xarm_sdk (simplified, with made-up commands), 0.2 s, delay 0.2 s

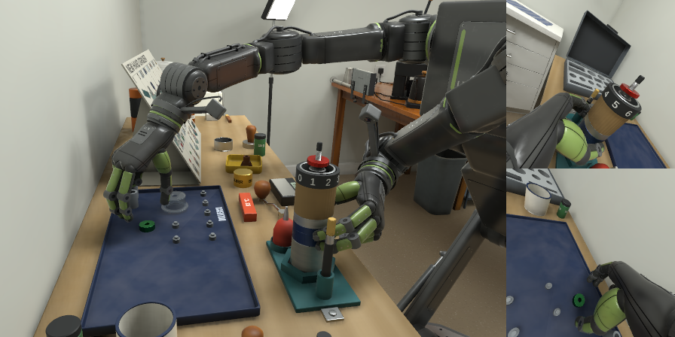R 697 -208 50, 0 0 -100, 95 30 0, 63, tips 15 8 124, 24 85 125, 7 86 126, -10 40 66, -21 40 59. L 519 24 75, 90 -23 -37, -25 -97 0, 47, tips 15 -16 124, 24 -79 126, 6 -79 125, -10 -43 56, -22 -42 50. Base. Camera 859 405 350, -49 -80 -35, -86 51 3
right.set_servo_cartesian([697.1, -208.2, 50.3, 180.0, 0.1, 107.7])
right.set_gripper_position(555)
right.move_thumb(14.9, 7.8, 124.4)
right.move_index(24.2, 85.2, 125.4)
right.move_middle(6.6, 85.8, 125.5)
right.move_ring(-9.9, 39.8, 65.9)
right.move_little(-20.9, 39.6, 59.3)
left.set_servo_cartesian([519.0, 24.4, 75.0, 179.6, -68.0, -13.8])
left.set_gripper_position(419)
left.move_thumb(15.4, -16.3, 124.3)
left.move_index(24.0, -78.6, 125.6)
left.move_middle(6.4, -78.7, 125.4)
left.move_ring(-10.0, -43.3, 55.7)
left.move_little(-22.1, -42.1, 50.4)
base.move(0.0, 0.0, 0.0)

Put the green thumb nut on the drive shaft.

right.set_servo_cartesian([697.0, -206.0, 37.6, 180.0, 0.1, 107.8])
right.set_gripper_position(343)
right.move_thumb(14.9, 19.8, 124.4)
right.move_index(24.2, 73.2, 125.4)
right.move_middle(6.6, 73.8, 125.5)
right.move_ring(-9.9, 39.9, 65.3)
right.move_little(-20.7, 39.6, 59.4)
left.set_servo_cartesian([518.6, 24.0, 75.4, 179.1, -68.1, -13.4])
left.set_gripper_position(289)
left.move_thumb(18.8, -47.4, 116.2)
left.move_index(22.2, -61.7, 122.6)
left.move_middle(5.9, -62.0, 120.8)
left.move_ring(-10.3, -42.8, 55.3)
left.move_little(-21.6, -41.6, 50.8)
